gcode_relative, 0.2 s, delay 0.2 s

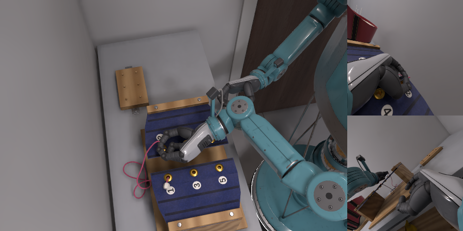R 350 -157 814, 45 89 0, 89 -45 0, 12, tips 18 28 107, 17 66 108, 6 44 74. L 597 -65 899, 83 -45 -33, -48 -88 0, 0, tips 18 -38 106, 20 -49 108, 7 -45 63. Base. Camera 636 327 1674, -11 -51 -85, -97 25 -3

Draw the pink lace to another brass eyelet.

T1 G91 G1 X0.0 Y0.0 Z0.0 A0.0 B0.0 C0.0 S11.7
T2 G91 G1 X0.0 Y0.0 Z0.0 A0.0 B0.0 C0.0 S0.5
T2 M100 (thumb) 0.0 1.6 1.0
T2 M100 (index) 0.0 -1.5 1.1
T2 M100 (middle) -0.5 0.7 1.4
